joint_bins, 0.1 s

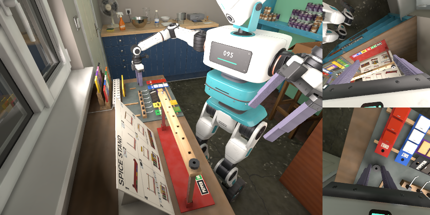R joints 87 104 -105 91 91 -72 -3, 263 -631 23, 0 0 -100, 17 98 0, 38. L joints 88 73 -44 117 109 -104 5, 390 292 345, 31 -29 -91, 70 71 1, 128. Torso joints 352. Base. Camera 826 418 664, -47 -65 -60, -80 60 -3

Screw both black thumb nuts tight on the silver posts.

128 128 128 128 128 128 128 0 128 128 128 128 128 128 128 255 128 128 128 128
